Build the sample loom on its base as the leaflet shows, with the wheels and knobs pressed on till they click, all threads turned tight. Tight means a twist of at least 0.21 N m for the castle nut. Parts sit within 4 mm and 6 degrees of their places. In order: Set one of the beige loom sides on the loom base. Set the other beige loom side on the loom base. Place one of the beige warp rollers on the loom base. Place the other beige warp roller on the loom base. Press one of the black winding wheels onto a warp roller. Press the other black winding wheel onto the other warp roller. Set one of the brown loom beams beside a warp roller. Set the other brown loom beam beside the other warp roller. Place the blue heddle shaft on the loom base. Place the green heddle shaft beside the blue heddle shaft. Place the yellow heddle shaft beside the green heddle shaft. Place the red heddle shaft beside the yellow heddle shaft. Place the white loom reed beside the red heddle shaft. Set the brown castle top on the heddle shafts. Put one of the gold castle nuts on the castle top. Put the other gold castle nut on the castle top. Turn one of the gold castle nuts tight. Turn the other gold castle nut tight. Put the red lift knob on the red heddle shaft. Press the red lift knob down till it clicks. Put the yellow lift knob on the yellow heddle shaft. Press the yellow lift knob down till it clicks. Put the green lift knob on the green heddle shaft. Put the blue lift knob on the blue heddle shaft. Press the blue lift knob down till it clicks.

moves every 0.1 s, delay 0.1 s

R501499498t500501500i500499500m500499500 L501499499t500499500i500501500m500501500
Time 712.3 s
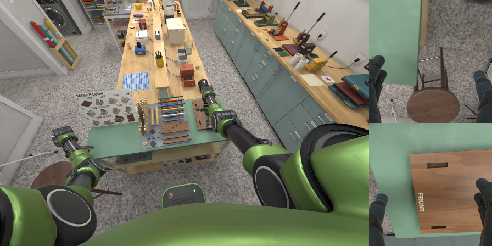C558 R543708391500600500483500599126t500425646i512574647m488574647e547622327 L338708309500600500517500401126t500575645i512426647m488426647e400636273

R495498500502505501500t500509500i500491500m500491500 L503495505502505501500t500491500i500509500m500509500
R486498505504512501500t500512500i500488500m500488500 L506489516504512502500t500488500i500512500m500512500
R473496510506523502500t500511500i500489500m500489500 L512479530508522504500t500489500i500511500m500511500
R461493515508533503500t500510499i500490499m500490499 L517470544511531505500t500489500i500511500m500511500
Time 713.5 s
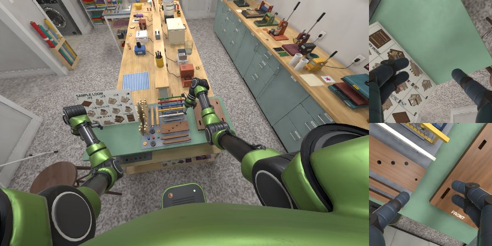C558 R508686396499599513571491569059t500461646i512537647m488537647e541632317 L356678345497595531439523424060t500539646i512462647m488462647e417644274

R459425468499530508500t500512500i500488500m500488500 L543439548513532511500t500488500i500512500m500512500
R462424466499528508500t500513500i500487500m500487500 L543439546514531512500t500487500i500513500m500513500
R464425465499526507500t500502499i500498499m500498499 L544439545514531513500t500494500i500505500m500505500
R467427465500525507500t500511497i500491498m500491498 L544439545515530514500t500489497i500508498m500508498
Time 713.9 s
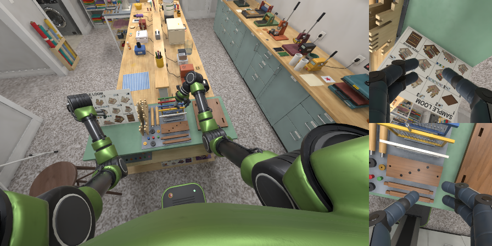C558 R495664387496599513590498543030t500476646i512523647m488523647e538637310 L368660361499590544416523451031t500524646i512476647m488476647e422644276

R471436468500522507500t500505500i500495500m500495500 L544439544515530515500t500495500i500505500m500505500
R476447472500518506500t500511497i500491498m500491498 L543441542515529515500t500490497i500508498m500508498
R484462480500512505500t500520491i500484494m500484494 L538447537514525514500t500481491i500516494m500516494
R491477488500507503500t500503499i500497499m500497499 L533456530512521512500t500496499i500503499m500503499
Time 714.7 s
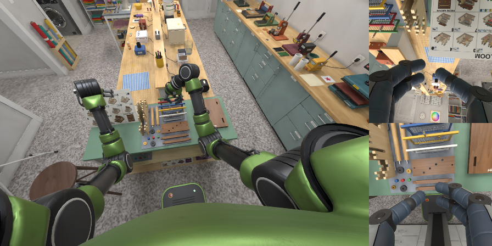C558 R484641376491598515598506518014t500484645i512515646m488515646e533638306 L388633381504577563400506499015t500516644i512484646m488484646e427642282

hold
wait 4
R502499498 L502498498
hold
hold
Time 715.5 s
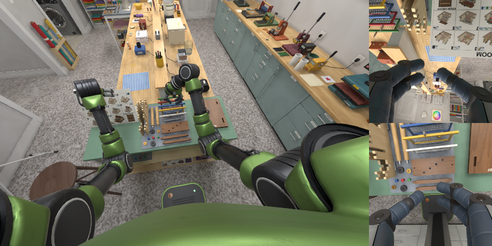C558 R484641376491598515598506518019t500482646i512517647m488517647e533638306 L388632382504577564400505500019t500518645i512483646m488483646e427642282

hold
hold
B502497501
R501499499 B507489505
B514477511
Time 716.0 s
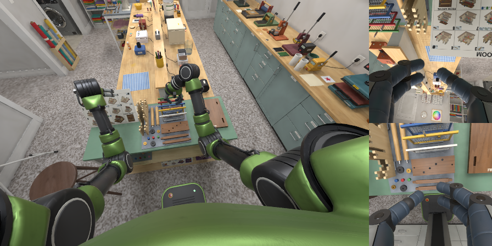C558 R484641376491598515598506518019t500482646i512517647m488517647e533638306 L389632382504576564400506500019t500518645i512483646m488483646e428642283

B521466516
B526457519
B531450522
B534445525
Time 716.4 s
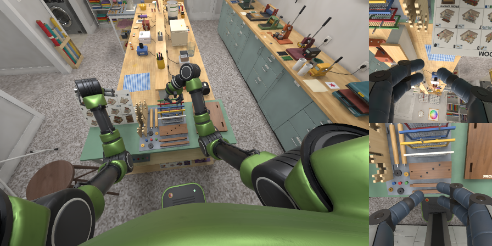C558 R486641377492598515598506517019t500482646i512517647m488517647e537638310 L390632383505576564400506500019t500518645i512483646m488483646e432642286

B535444526
B534445525
B532449524
B529455521
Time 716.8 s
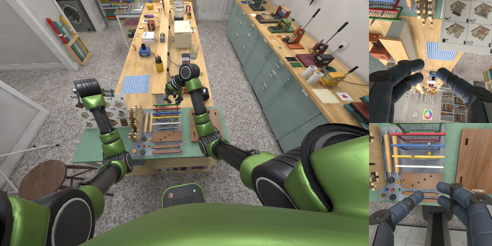C559 R484641376491598515598506518019t500482646i512517647m488517647e534638308 L388632382504577564400505500019t500518645i512483646m488483646e428642284

B524463517
B517472513
B510483508
hold
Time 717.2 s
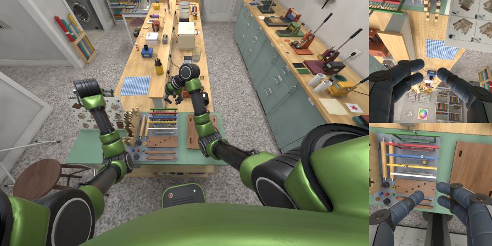C559 R484641375491598515598506518019t500482646i512517647m488517647e532638306 L388632381504577564400505500019t500518645i512483646m488483646e427642282

hold
hold
hold
hold
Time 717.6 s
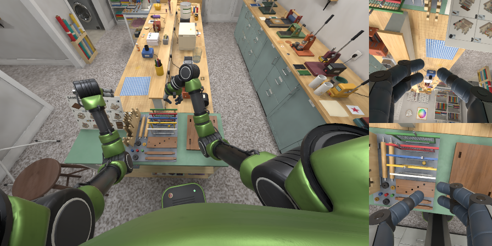C558 R484641375491598515598506518019t500482646i512517647m488517647e533639306 L389631381504576564400506500019t500518645i512483646m488483646e428642283

hold
hold
hold
hold
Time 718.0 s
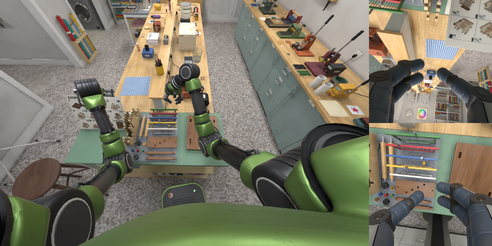C558 R484641376491599515598506517019t500482646i512517647m488517647e533638306 L389632382504577564400505500019t500518645i512483646m488483646e428642283

hold
hold
hold
hold
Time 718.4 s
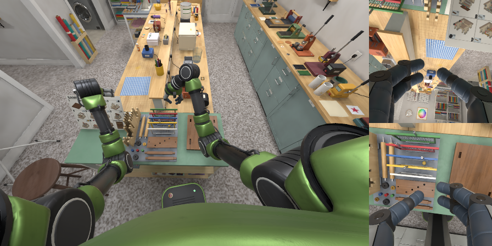C558 R484641376491598515598506518019t500482646i512517647m488517647e533638306 L389632382504576564400505500019t500518645i512483646m488483646e428642283

hold
R501500499 L501500499
R501503498e500504501 L501503498e500504501
R501509498e500510501 L501509498e500510501
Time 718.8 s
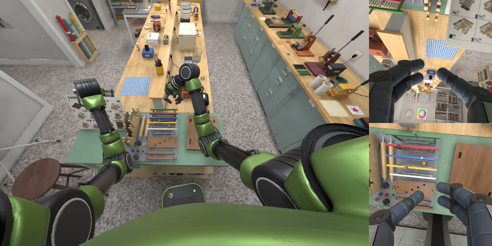C558 R484641376491598515598506518019t500482646i512517647m488517647e533638306 L389632382504577564400505500019t500518645i512483646m488483646e427642282

R501517498e500517501 L501517498e500517502
R501525499e500523501 L501524499e500523501
R501532499e501528499 L501531499e501528499
R501533499e501530499 L501533499e501530499
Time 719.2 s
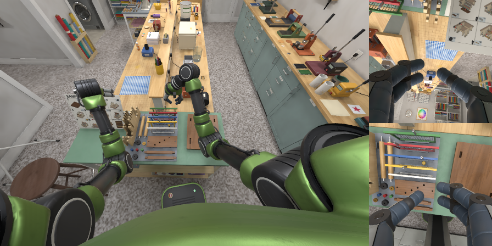C558 R484641376491598515598506518019t500482646i512517647m488517647e533638306 L389632382504577564400505500019t500518645i512483646m488483646e428642283

R501533499e500530499 L501533499e501530499
R501529499e500529501 L501530499e500529501
R501530499e500529501 L501530498e500529501
R501529499e500529502 L501528499e500529502
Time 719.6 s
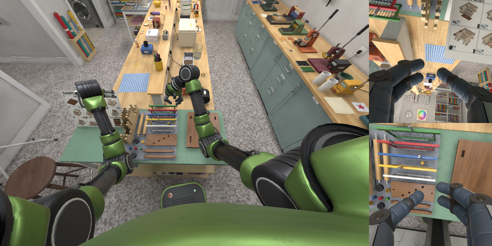C558 R484643376491598515598506518019t500482646i512517647m488517647e533639305 L389633382504577564400505500019t500518645i512483646m488483646e428643282

R501529499e500529502 L501529499e500529502
R501529499e500529501 L501529499e500529502
R501529499e500529501 L501529499e500529501
R501529499e500529501 L501529499e500529501
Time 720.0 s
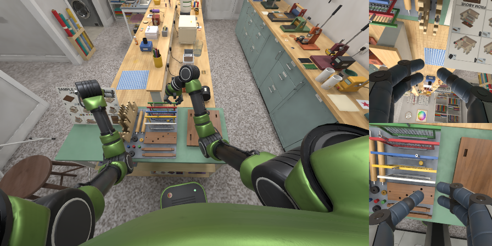C558 R484643376491598515598506518019t500482646i512517647m488517647e533639305 L389633382504577564400505500019t500518645i512483646m488483646e428642282

R501528499e500529501 L501528498e500529501
R501529499e500529501 L501528498e500529501
R501528499e499528502 L501528499e500529501
R501528499e499528501 L501528499e500528502
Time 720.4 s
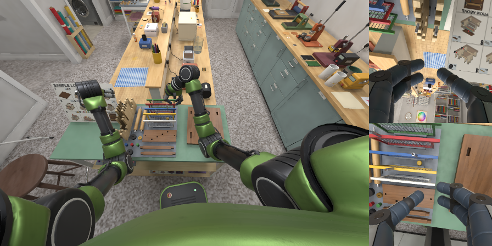C558 R484643376491598515598506518019t500482646i512517647m488517647e533639305 L389633382504577564400505500019t500518645i512483646m488483646e428643282

R500527499e499528502 L501527499e499528502
R500526499e499528502 L501525499e499528503
R500522499e498526504 L501521499e498526505
R501515499e499519504 L501515499e499519504
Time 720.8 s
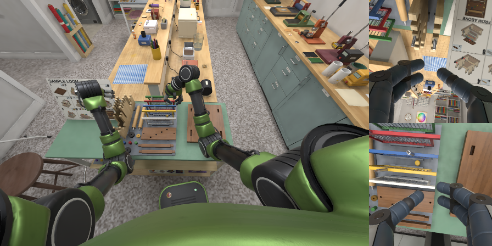C558 R484643376491598515598506518019t500482646i512517647m488517647e533640305 L389633382504577564400505500019t500518645i512483646m488483646e428644282

hold
hold
hold
hold
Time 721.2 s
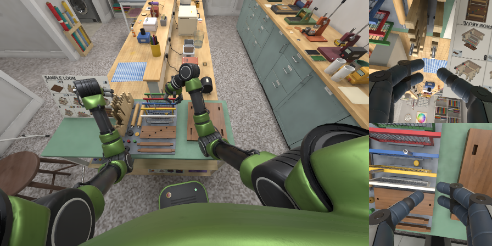C558 R484641376491598515598506518019t500482646i512517647m488517647e533638306 L389632382504577564400505500019t500518645i512483646m488483646e428642283

R515502500499503500500t500493500i500507500m500507500 L509503499
R531504502499506500500t500486500i500514500m500514500 L517506501
R553507505498511500500 L526511501
R569508506498514500500 L530514502
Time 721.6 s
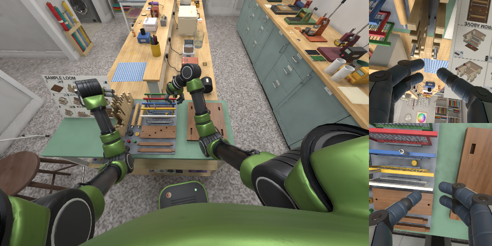C558 R487641376492599515599506515030t500475646i512523647m488523647e535639306 L391632382504576564400506500019t500518645i512483646m488483646e429642282

R581510506498517499500 L526517501
R586510506498518499500 L518518501
R589510505498519499500 L509515499
R589509503498520500500
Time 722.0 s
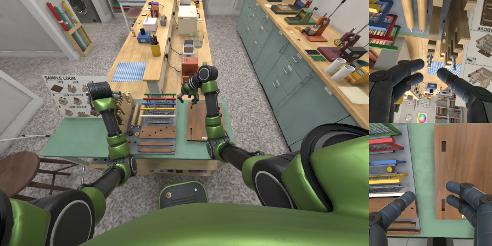C558 R506644378494599514600506502046t500468646i512531647m488531647e544642303 L397636383504576564400505500019t500518645i512483646m488483646e432645280

R590509501499520500500
R590508499499521499500
R591508496500521499500
R591507494500521499500
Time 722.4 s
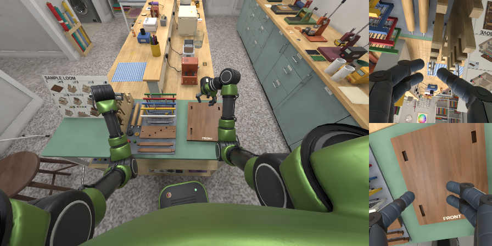C558 R533647380496599513598507481046t500468646i512531647m488531647e554645300 L399639383504577564400505500019t500518645i512483646m488483646e433645278

R590506491500520499500
R589504489500520498500
R589503487500520498500
R589502485500520498500
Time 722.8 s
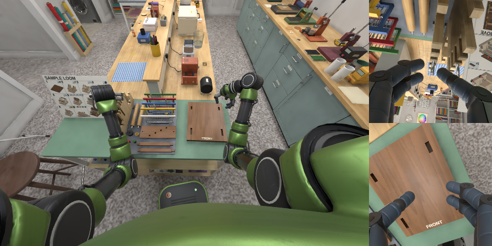C558 R564649378500599513591506458046t500468646i512531647m488531647e563646296 L399639383504577564400505500019t500518645i512483646m488483646e433645278

R589502483501520498500
R588502481501520498500
R586502480502520498500
R581501480502519498500
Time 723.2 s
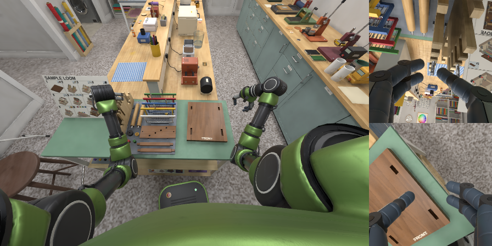C558 R591650374504599513580505440046t500468646i512531647m488531647e572646293 L399639383504577564400505500019t500518645i512483646m488483646e433645278

R570501482503517498500
R555500485502513499500
R535500489502509499500
R518499494
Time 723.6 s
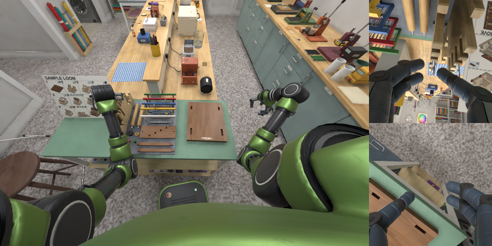C558 R614651369507599515567506426046t500468646i512531647m488531647e579645290 L398639383504577564400505500019t500518645i512483646m488483646e432645279

R507499497
hold
hold
L499499499
